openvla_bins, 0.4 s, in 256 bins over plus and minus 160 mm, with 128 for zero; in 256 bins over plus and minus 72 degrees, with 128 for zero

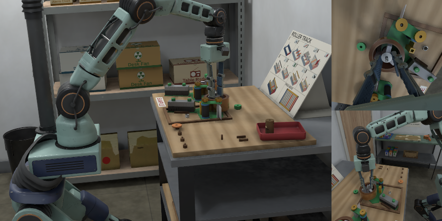R 191 -73 1878, 6 95 31, -80 23 -55, 28. Base. Camera 614, -5 -95 -31

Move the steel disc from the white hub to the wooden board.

126 105 121 128 128 128 38 128 128 128
